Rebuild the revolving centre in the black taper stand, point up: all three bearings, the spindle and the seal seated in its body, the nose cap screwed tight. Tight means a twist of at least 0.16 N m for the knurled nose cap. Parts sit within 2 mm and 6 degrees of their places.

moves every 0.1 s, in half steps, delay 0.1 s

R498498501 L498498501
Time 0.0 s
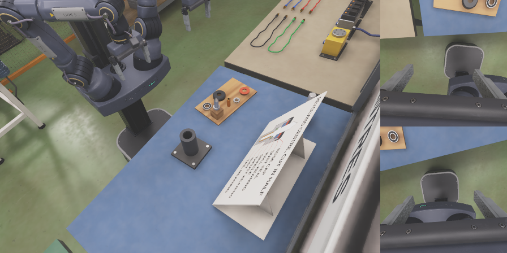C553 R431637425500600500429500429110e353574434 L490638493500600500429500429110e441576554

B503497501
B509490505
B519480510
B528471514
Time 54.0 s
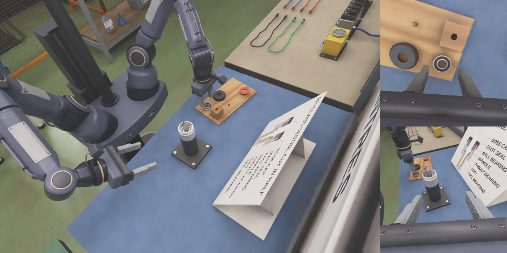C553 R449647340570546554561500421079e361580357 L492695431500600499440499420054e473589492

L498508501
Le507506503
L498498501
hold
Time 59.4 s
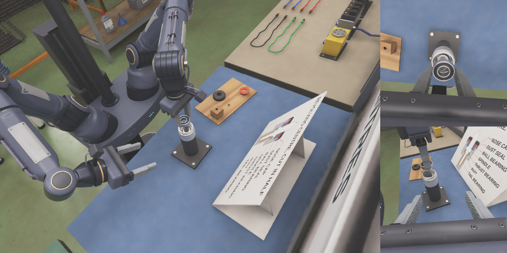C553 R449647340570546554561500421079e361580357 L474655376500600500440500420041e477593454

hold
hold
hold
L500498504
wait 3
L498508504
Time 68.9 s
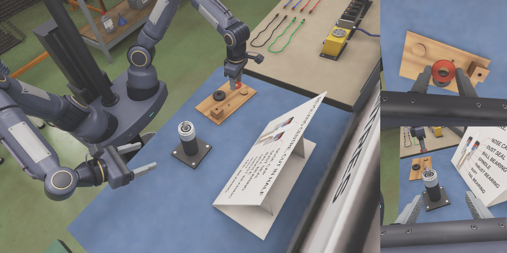C553 R449647340570546554561500421079e361580357 L522677434500600500447501415044e478593493

L433458422498486501500e497490464
L433458422498486501500e497490462
L431456423500486500500e500494458
L430456421500486500500
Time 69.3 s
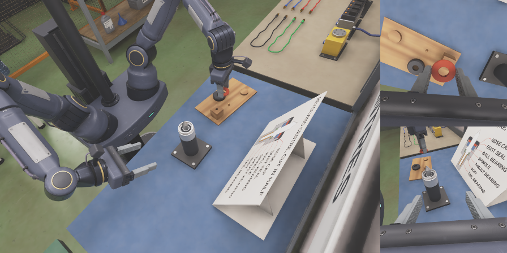C553 R449647340570546554561500421079e361580357 L507667415500600500458500409044e477590484

L431456423500486500500
L434456423498486501500
L430456421498486501500
L431458423500486500500
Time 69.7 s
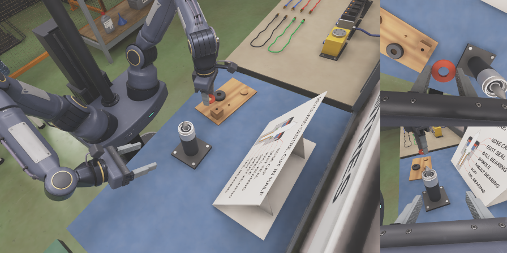C553 R449647340570546554561500421079e361580357 L492658398500600500467500405044e476589473

L431460423500486500500
L438468430500488500500e498508436
L445478438498488501500e497512441
L461498456498492501500e496510455
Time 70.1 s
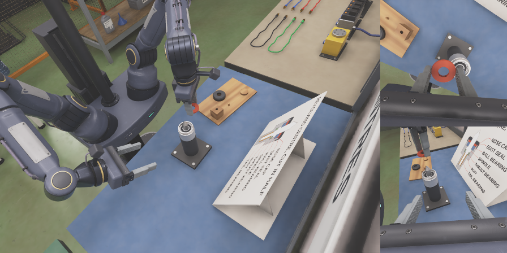C553 R449647340570546554561500421079e361580357 L480651384500600501476501403044e475590462

L472514470500494500500e499508468
L484528486e504508483
L493534497
L499522503
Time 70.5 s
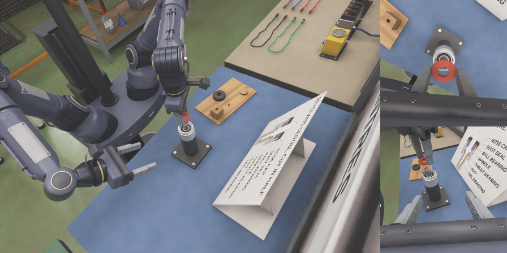C553 R449647340570546554561500421079e361580357 L474653376500600501481501402044e474591454

hold
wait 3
L499500503
L500500504
L501500506
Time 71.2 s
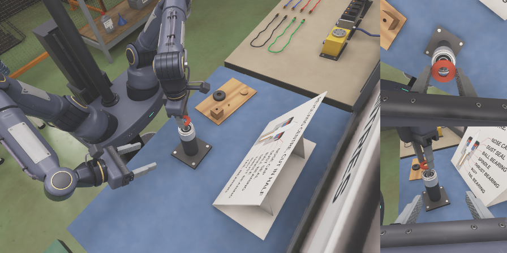C553 R449647340570546554561500421079e361580357 L474656376500600501480501402044e475592454

hold
hold
hold
L500508500498500501500
L499516498
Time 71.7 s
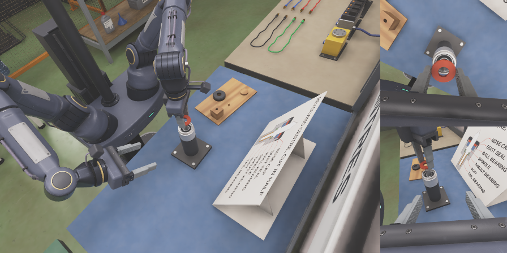C553 R449647340570546554561500421079e361580357 L474657377500600501480501402044e475592455

L498526501
L499528503
L499530503
L498526501
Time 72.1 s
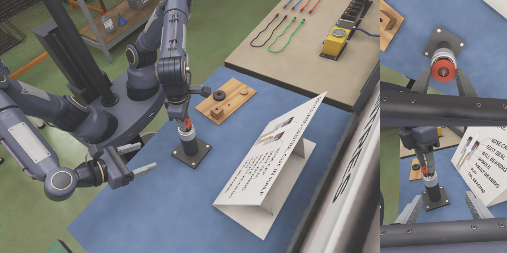C553 R449647340570546554561500421079e361580357 L474661376500600500480500402044e476593454

L498516501
hold
hold
L499498503497500499515
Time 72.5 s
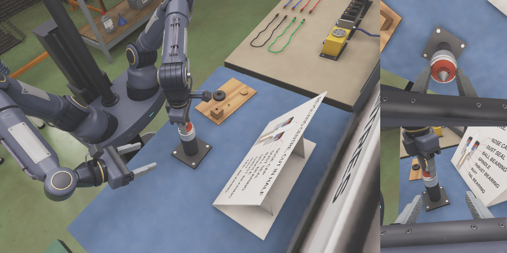C553 R449647340570546554561500421079e361580357 L474665376500600500480500402044e477594454

L499498503499500498507
L499498503500500500500
hold
hold
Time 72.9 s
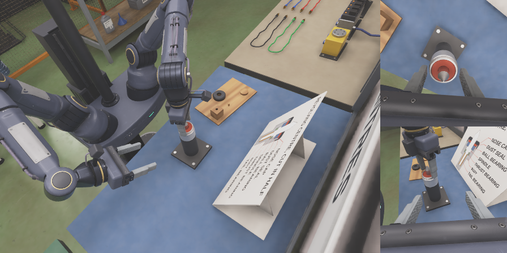C553 R449647340570546554561500421079e361580357 L474665376500600500480500402059e476593454

hold
hold
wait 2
L499472503
L501444506500500500504
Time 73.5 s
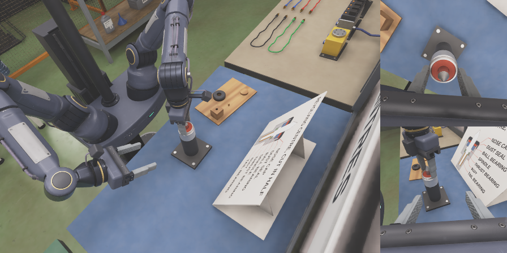C553 R449647340570546554561500421079e361580357 L474665376500600500480500402051e477594454

L507428524500496500500
L518438545500492500500e492480545
L531476570500488500500e498482565
L539520586500484500503e498486574
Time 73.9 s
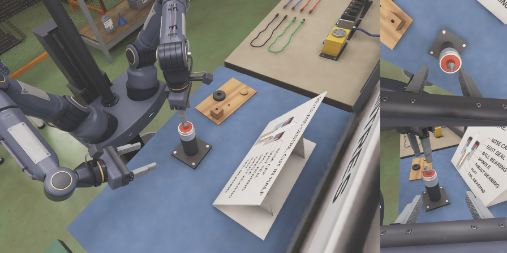C553 R449647340570545555561500421079e361580357 L478652384500600499485499401055e474589463

L539546591500484500500
L537552587500484500500
L538556589502484499500
L537556587502484499505
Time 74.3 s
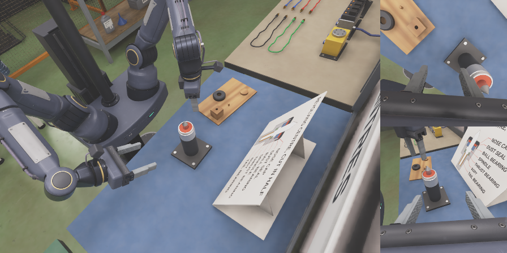C553 R449647340570546555561500421079e361580357 L487663403500600500498500400058e472586478

L536556586500484500500
L539556586500484500503
L539556586500484500500
L536554586500486500500e494502536
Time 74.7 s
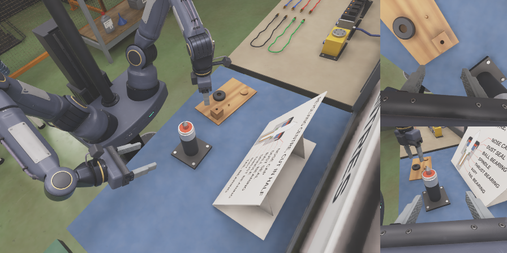C553 R449647340570546554561500421079e361580357 L494674419500600499508499400066e469585486

L536554586500486500500
L537556587500484500505
L535554580502484499500
L531552570502486499500
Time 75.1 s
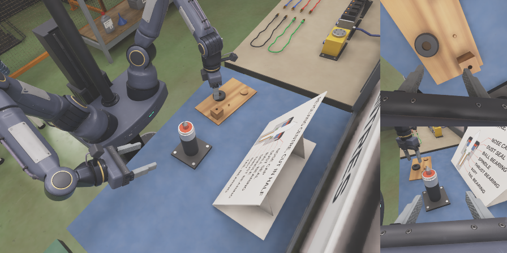C553 R449647340570546554561500421079e362580357 L502686436500600499519499402071e467585493

L524548554500490500500
L515538535
L506520517
L500506507
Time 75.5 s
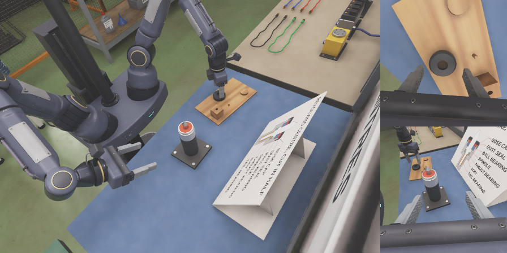C553 R449647340570546554561500421079e362580357 L506695446500600499525500403071e470587495

hold
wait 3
L499498498
hold
hold
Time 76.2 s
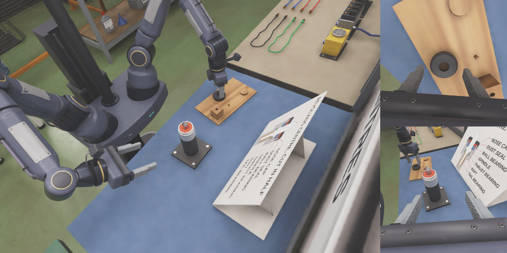C553 R449647340570546554561500421079e362580357 L506696447500600500524500403071e470587495

L497500499
L497500499500498500500
hold
L498508501
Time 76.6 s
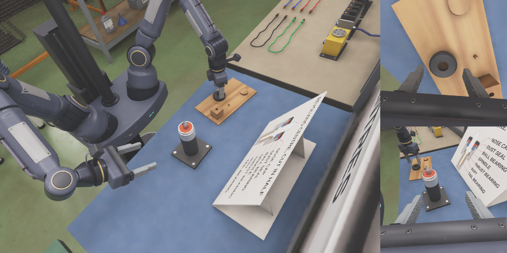C553 R449647340570546554561500421079e362580357 L506696446500600500525500403071e470587495

L498526501502500499500
L498538501
L498538501
L497526502
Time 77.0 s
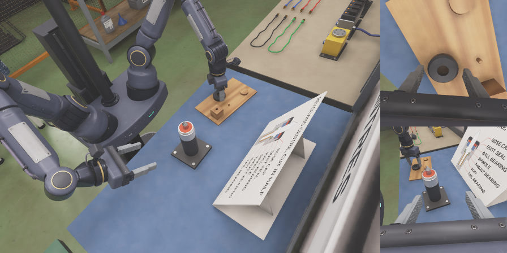C553 R449647340570546554561500421079e362580357 L506703446500600501525501403071e474590493

L497512502
L498502501
hold
L500498500499500498477
hold
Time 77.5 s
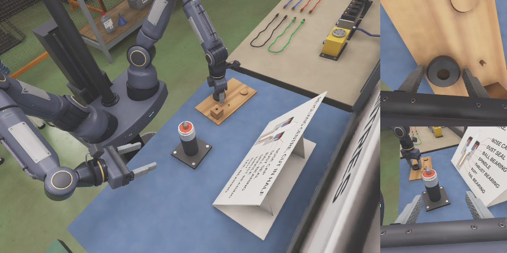C553 R449647340570546554561500421079e361580357 L506704446500600501525500403071e475591493

hold
hold
hold
hold
L498488501
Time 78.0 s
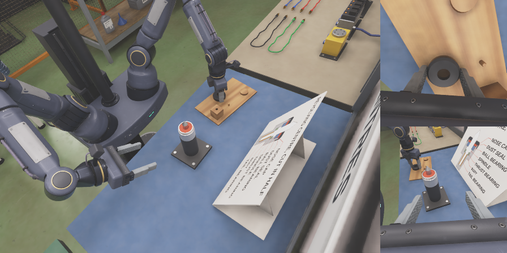C553 R449647340570546554561500421079e361580357 L506704446501600500525500403059e475591493

L498472501
L498452501e474486516
L498436501
L498434501
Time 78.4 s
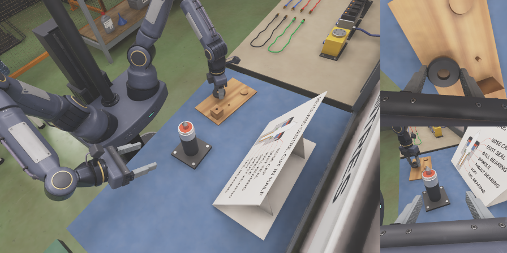C553 R449647340570546554561500421079e361580357 L506697446501600500525500403059e472589495

L498446501
L498466501
hold
L498496501
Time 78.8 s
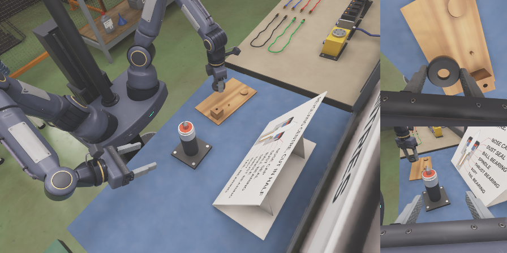C553 R449647340570546554561500421079e361580357 L506688446501600500525500403059e465585496

hold
hold
R510514520501494497500 L490486483500490500500
R524532539504486495500e535510481 L480474460500480500500
R537548557506478494500 L473464441500472500500
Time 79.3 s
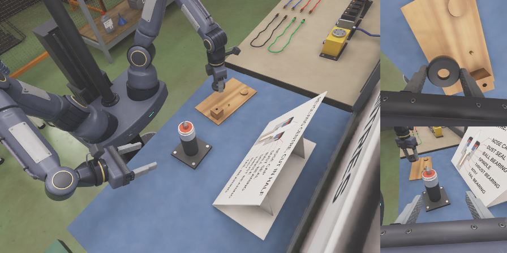C553 R450648341570545556562500422079e362581356 L505687445501600500528500404059e465584496

R545556569507476493503 L468458433500464500500
R545560573507476493500 L466456429500462500500
R544558572507476493500 L462454427500462500500
R536548558506480494500 L465454428498462501500
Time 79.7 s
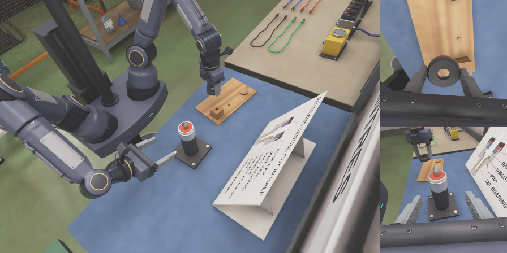C553 R460662357560538571576501435080e378588347 L498678429501600501553500415059e465583489

R526534543504484495496 L465454428498462501500
R512516523 L463456429500462500500
L464456426500462500500
R496498500500500500506 L465454428500462500500e514506458
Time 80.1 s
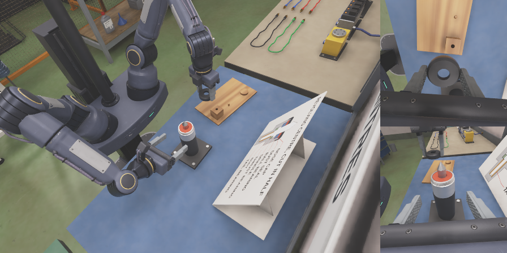C553 R465668364554534577582500443082e384592344 L492670416500600501572501431059e466583484

R497500499500500500514 L465454428500462500500
L465454428499460498500
L464454426499460498500
L464456426498462501500
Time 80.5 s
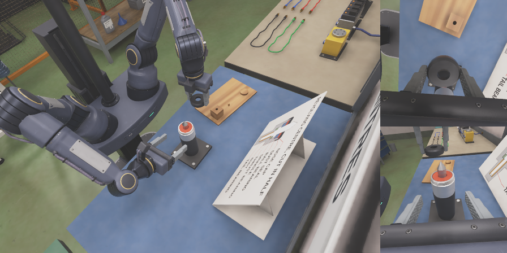C553 R465668364554535577582500443078e384592344 L485661400500600501588500453059e468584474

R497498502500500500487 L464458426498462501500
L466464434500464500500
L467472436499466498500
L477492451499472498500e501512452
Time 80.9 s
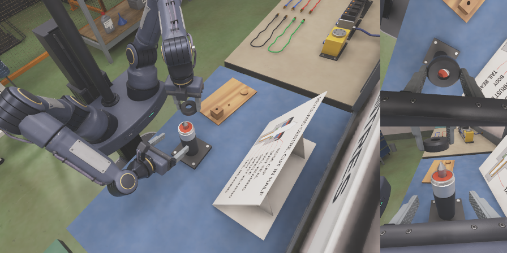C553 R465668364554535577582500442086e384592344 L478652385500600501598501479059e467585462

L482508464500480500500
L490524483500490500500e498506478
L494532494e490498487
R499498503 L497522502e492496495
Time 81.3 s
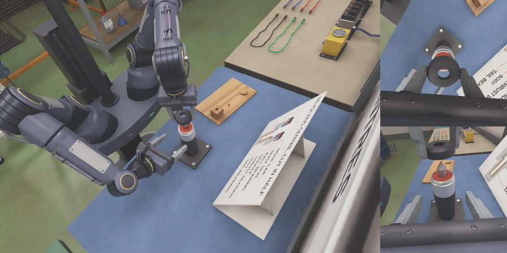C553 R465668364554534577582500442079e384592344 L474654376500600501600500495059e467586454

L499506503
hold
hold
hold
L499498503
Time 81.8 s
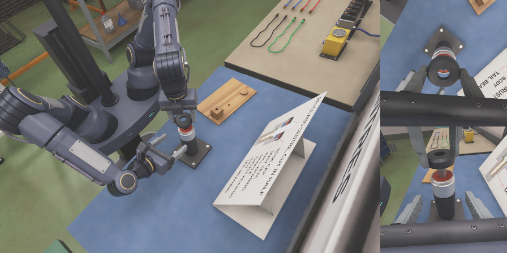C553 R465668364554534577582500442079e384592344 L474657376500600501600500495059e466586453

L500498504
hold
hold
hold
R513508520 L498508501498500501500
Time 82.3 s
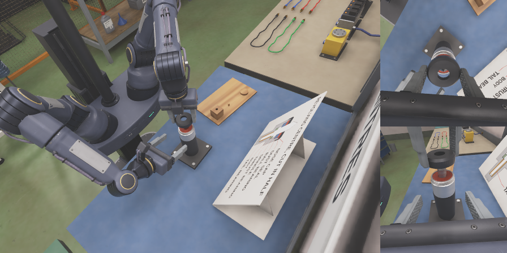C553 R465668364554534577582500442079e384592344 L474657377500600501600500495059e466586453

R525516541 L498520501e496500498
R535522553 L499528503e491498494
R535522553 L498528501e493500493
R530520549 L498528501
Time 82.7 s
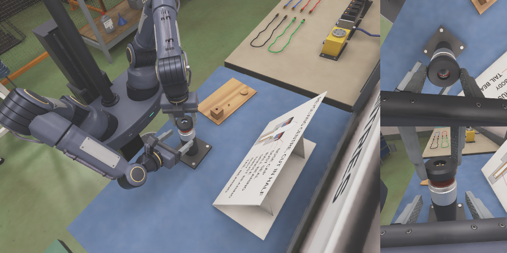C553 R471671372554534577582500443079e388594344 L474661376500600500600500495059e465586453

R526516543 L499528503
R516510526 L499516503e497498495
R505504511
hold
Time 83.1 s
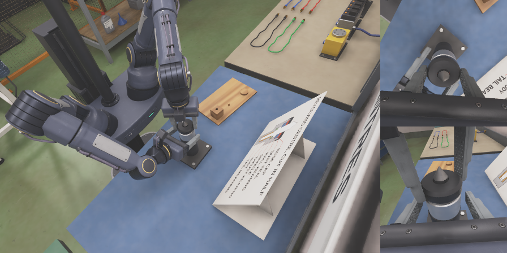C553 R476675379554534577582500443079e393596344 L474665376500600500600500494060e464586451

hold
R498498501502500499467 L499502503500546500500
L499502503500592500500
L499502503500614500500
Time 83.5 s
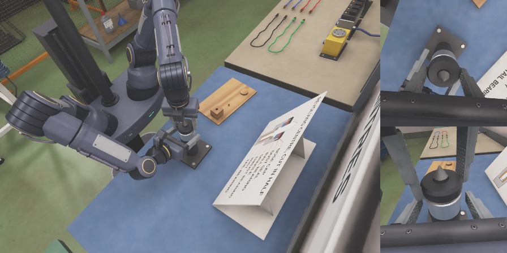C553 R475675378554534577582500443079e393596344 L474665376500600500596500474059e465586451

L499502503500616500500e529518505
L499502503500618500500
L499502503500618500500
L499502503500616500500
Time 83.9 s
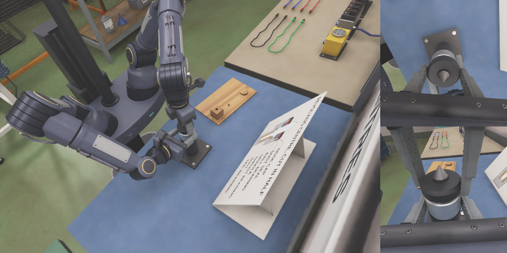C553 R475675378554534577582500442057e393596344 L474666376500600500545500411059e470589452

L501502502500616500500e531522504
L501502502500618500500
L501502502500616500500
L501502502500618500500
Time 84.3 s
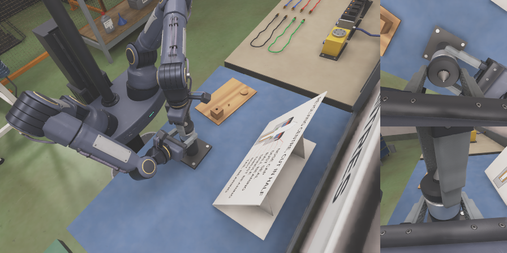C553 R475675378554534577582500442058e393596344 L474666376500600500454500411059e476593453

L501502502500614500500e529526501
L501502502500618500500
L500502500500616500500
L500502500500618500500e527528498
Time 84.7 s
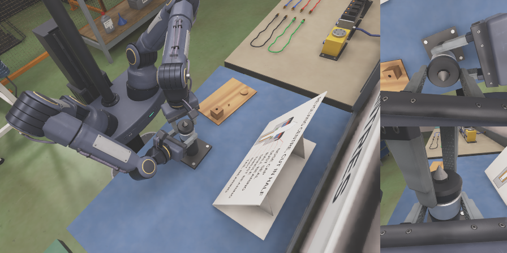C553 R475675378554534577582500442058e393596344 L474666377500600501407500464059e480597454

L500500500500616500500
L500500500500616500500
L500500500498614501500e525530499
L498500501498614501500
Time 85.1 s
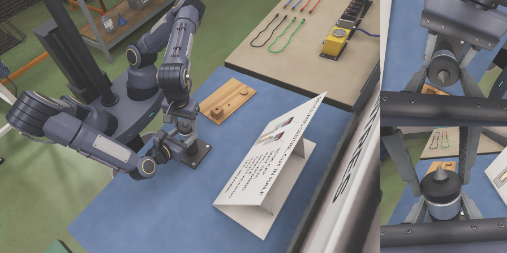C553 R475675378554534577582500442058e393596344 L474666377501600501411500545059e485602454

L498500501500618500500
L498500501500616500500e524534493
L498500501500616500500
L498500501500616500500
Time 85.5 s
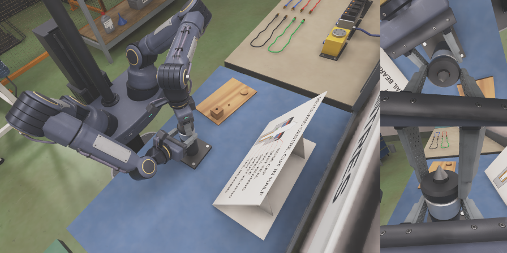C553 R475675378554534577582500442058e393596344 L474666376501600500474500597059e489607453

L498500501500616500500e519532493
L498500501500614500500
L498500501500614500500
L498500501500616500500e515534491
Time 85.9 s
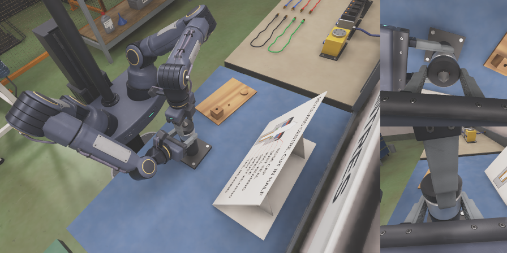C553 R475675378554534577582500442058e393596344 L474666376500600500554500584059e493613452

L499500503500618500500
L499500503500616500500
L499500503500608500500e511528491
L499498503500570500500
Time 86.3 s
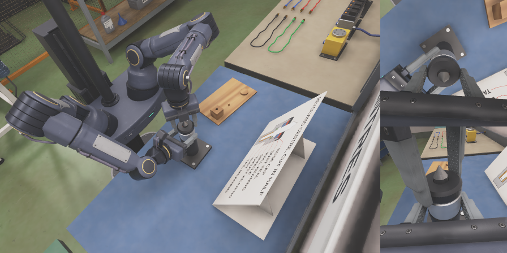C553 R475675378554534577582500442058e393596344 L474666376500600499599500516059e496619451

L499498503500526500500
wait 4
R499498503
R499496503
hold
hold
L499500503500500500514
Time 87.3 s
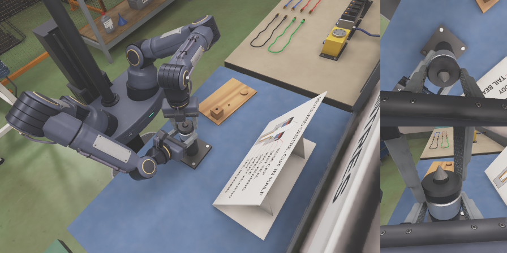C553 R475675378554534577582500443058e393596344 L474666376500600499600500495059e497622450

L499500503500500500508
hold
hold
hold
hold
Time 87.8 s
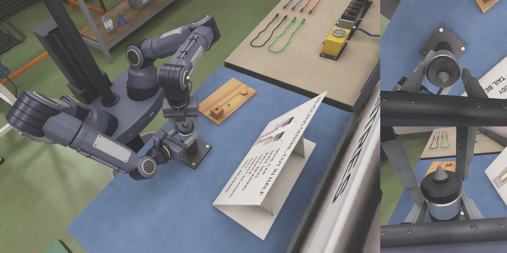C553 R475675378554534577582500443058e393596344 L474666376500600500600500495067e497622450

L497498502500476500500
L499498503500432500500
L499498503500398500500e491478505
L499498503500384500500
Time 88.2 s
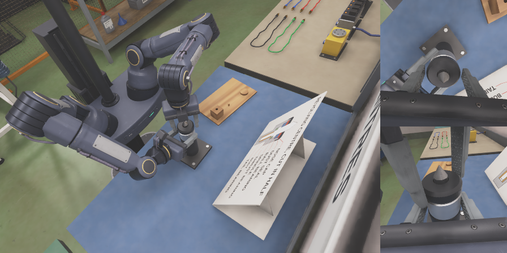C553 R475675378554534577582500443058e393596344 L474666376500600500596500527067e496620451

L498498501500386500500e489478505
L498498501500386500500
L498498501500386500500
L499498503500386500500e486474504
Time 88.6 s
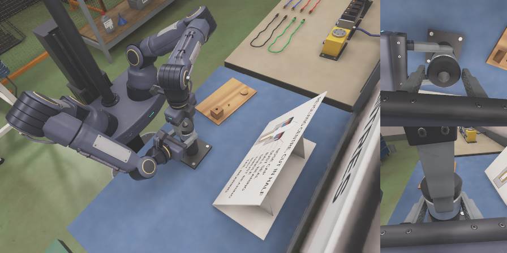C553 R475675378554534577582500443058e393596344 L474666376500600500535500594067e492612452

L499498503500384500500
L499500503500382500500e485476502
L498498504500386500500
L499498503500384500500
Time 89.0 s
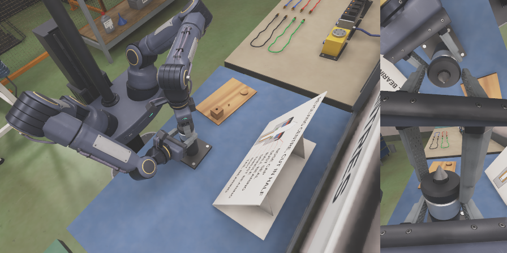C553 R475675378554534577582500443058e393596344 L474666376500600500463500593067e490608453

L499498503500384500500e481476500
L498498501500384500500
L498500504500386500500
L499498503500384500500e481478500
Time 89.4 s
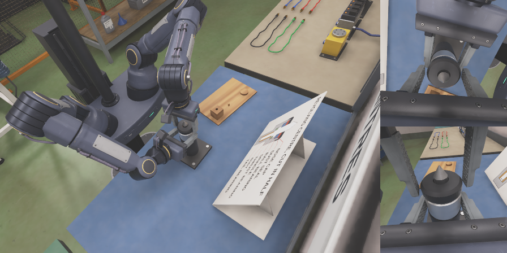C553 R475675378554534577582500443058e393596344 L474666376500600500406500535067e486603454

L499498503500384500500
L499498503500384500500
L497498502500386500500e479480496
L499498503500386500500
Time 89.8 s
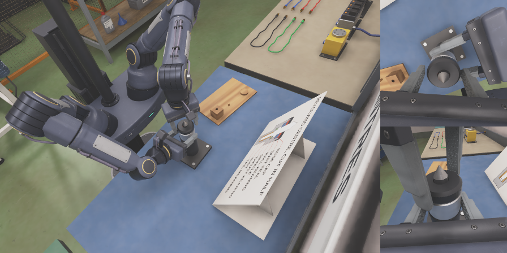C553 R475675378554534577582500443058e393596344 L474666376500600500411500454067e481597454

L499498503500384500500
L499498503500384500500e477484498
L498500501500384500500
L498498501499386498500
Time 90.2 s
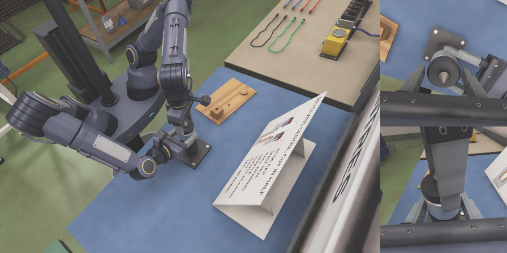C553 R475675378554534577582500443058e393596344 L474666376499600501475501403067e476593453

L499498503499386498500e479484496
L499498503500384500500
L499498503500386500500
L497498502500386500500
